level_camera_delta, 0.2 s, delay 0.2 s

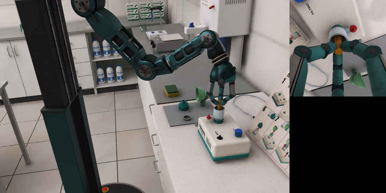R 258 503 892, -2 100 1, -67 -2 74, 8, tips 0 -12 151, 12 7 152, -10 6 152. Base. Camera 682, -3 46 89, 100 7 0

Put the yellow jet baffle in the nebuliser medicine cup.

R500516500500500500492t500511494i485492490m516492490
